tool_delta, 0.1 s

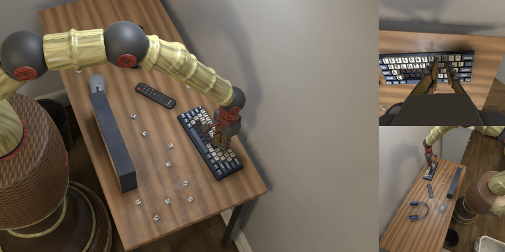R 186 1348 748, 0 100 0, 49 0 -87, 20. Base. Camera 1401, 4 85 52, 100 -5 0

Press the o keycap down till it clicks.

R500500497500500500480 B500500500
